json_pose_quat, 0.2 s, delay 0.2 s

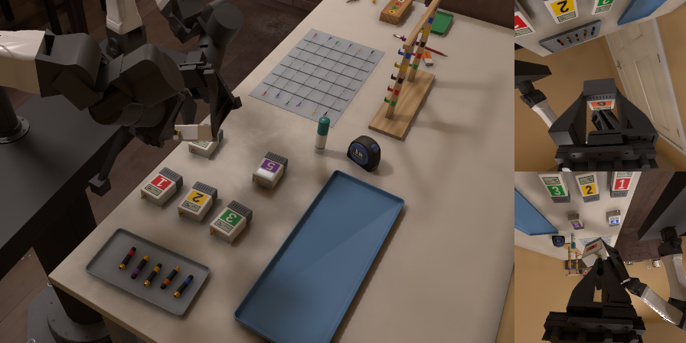R 383 -16 239, 5 77 -63, -97 20 16, 9. L 402 70 184, 25 -93 -28, 94 17 29, 49. Camera 755 -522 811, -25 63 -73, 91 41 4
{"right": {"position": [0.383, -0.016, 0.239], "rotation": [0.281, -0.546, 0.720, 0.323], "gripper": 0.009}, "left": {"position": [0.402, 0.070, 0.184], "rotation": [0.526, 0.578, 0.553, -0.290], "gripper": 0.049}}

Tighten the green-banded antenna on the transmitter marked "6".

{"right": {"position": [0.381, -0.014, 0.240], "rotation": [0.138, -0.215, 0.876, 0.408], "gripper": 0.006}, "left": {"rotation": [0.526, 0.578, 0.552, -0.290], "gripper": 0.045}}
